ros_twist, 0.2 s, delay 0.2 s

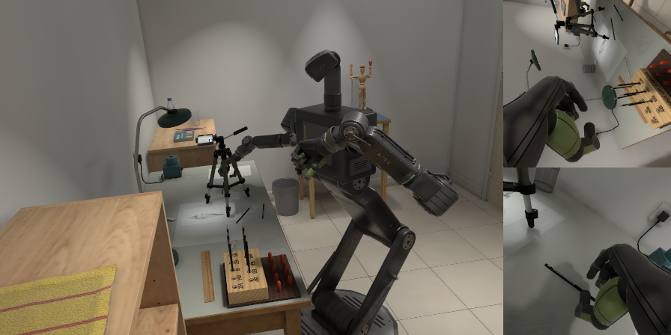R 168 -686 56, 26 9 -96, 93 -31 22, 9, tips 17 29 106, 18 64 108, 6 43 74, -10 40 66, -22 39 59. L 372 260 401, 65 -18 -74, 28 96 2, 10, tips 18 -29 106, 18 -64 108, 7 -44 74, -10 -40 66, -21 -39 60. Base. Camera 998 1148 837, -44 -83 -34, -86 50 -8

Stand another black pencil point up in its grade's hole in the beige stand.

right_twist: {linear: {x: 0.010, y: -0.050, z: -0.058}, angular: {x: 0.10, y: 0.15, z: -0.20}}
right_gripper: {position: 0.009}
right_thumb: {thumb_x: 0.000, thumb_y: 0.000, thumb_z: 0.000}
right_index: {index_x: 0.000, index_y: 0.000, index_z: 0.000}
right_middle: {middle_x: 0.000, middle_y: 0.000, middle_z: 0.000}
right_ring: {ring_x: 0.000, ring_y: 0.000, ring_z: 0.000}
right_little: {little_x: 0.000, little_y: 0.000, little_z: 0.000}
left_twist: {linear: {x: 0.002, y: -0.001, z: 0.000}, angular: {x: 0.00, y: 0.00, z: 0.00}}
left_gripper: {position: 0.010}
left_thumb: {thumb_x: 0.000, thumb_y: 0.000, thumb_z: 0.000}
left_index: {index_x: 0.000, index_y: 0.000, index_z: 0.000}
left_middle: {middle_x: 0.000, middle_y: 0.000, middle_z: 0.000}
left_ring: {ring_x: 0.000, ring_y: 0.000, ring_z: 0.000}
left_little: {little_x: 0.000, little_y: 0.000, little_z: 0.000}
cmd_vel: {linear: {x: 0.000, y: 0.000}, angular: {z: 0.00}}
